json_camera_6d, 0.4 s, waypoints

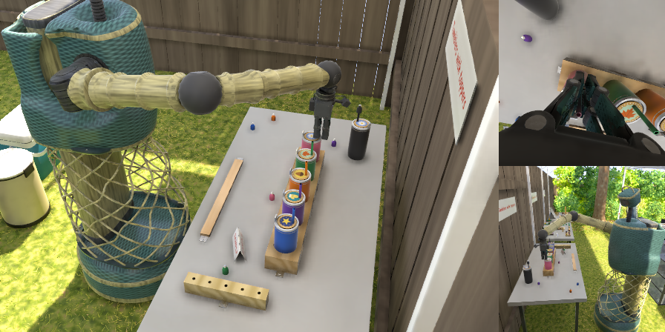R 253 -116 1687, 0 78 63, -28 60 -75, 6. Base. Camera 1147, -1 -78 -63
{"arm": {"position": [0.253, -0.116, 1.687], "rotation": [0.961, 0.170, -0.218, -0.276, 0.603, -0.748], "gripper": 0.006}, "base": [0.000, 0.000, 0.000]}

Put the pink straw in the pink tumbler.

{"arm": {"position": [0.253, -0.116, 1.687], "rotation": [0.961, 0.169, -0.218, -0.276, 0.603, -0.748], "gripper": 0.022}, "base": [0.000, 0.000, 0.000]}
